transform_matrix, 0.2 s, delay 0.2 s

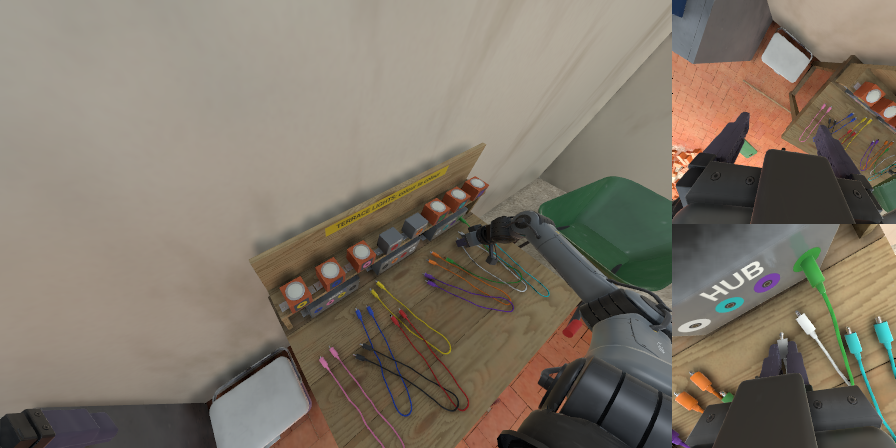R 329 -751 17, 37 -14 -92, -36 -93 0, 12. L 321 210 478, 0 0 -100, 38 -92 0, 94. Base. Camera 221 -44 779, 50 -36 -79, -58 -81 0
right matrix: 0.858 -0.357 0.369 0.329 -0.327 -0.934 -0.142 -0.751 0.396 0.001 -0.918 0.017; gripper: 0.012
left matrix: 0.924 0.382 0.005 0.321 0.382 -0.924 -0.003 0.210 0.003 0.004 -1.000 0.478; gripper: 0.094
base: 0.000 0.000 0.000

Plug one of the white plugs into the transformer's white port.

right matrix: 0.861 -0.348 0.370 0.330 -0.320 -0.937 -0.136 -0.746 0.395 -0.001 -0.919 0.050; gripper: 0.000
base: 0.000 0.000 0.001
